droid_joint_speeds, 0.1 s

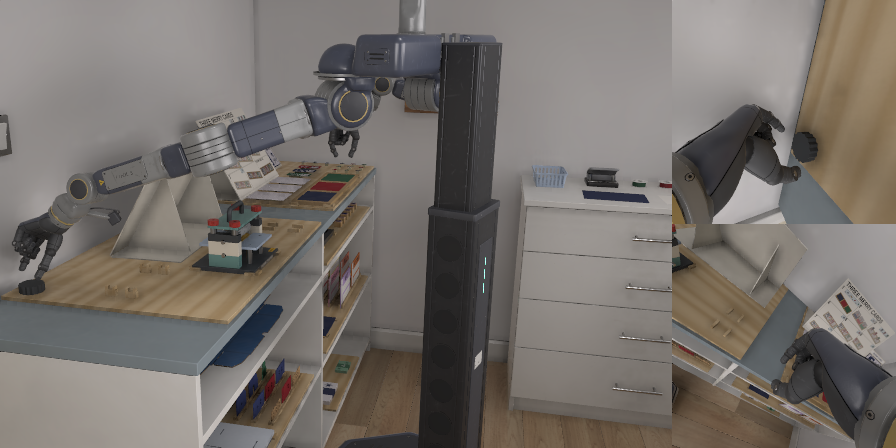R joints 95 74 -81 124 77 -70 6, 387 -299 214, -1 -1 -100, 94 34 -1, 17, tips 15 25 124, 15 69 125, 6 43 74, -10 40 66, -22 39 60. L joints 54 74 -100 34 82 -25 -34, 642 592 58, 10 49 -87, -98 19 0, 41, tips 15 -8 124, 15 -86 126, 6 -43 74, -10 -40 66, -21 -39 59. Torso joints 651. Base. Camera -665 1453 569, 50 -82 -27, -85 -53 1

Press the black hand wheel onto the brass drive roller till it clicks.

[0.00, 0.00, 0.00, 0.00, 0.00, 0.00, 0.00, 0.83, 0.000, 0.000, 0.000, 0.000, 0.000, 0.000, 0.000, 0.000, 0.000, 0.000, 0.000, 0.000, 0.000, 0.000, 0.000, -0.14, -0.20, 0.14, -0.30, 0.10, 0.12, -0.30, 0.57, 0.000, 0.000, 0.000, 0.000, 0.000, 0.000, 0.000, 0.000, 0.000, 0.000, 0.000, 0.000, 0.000, 0.000, 0.000, 0.000, 0.000, 0.000, 0.00]
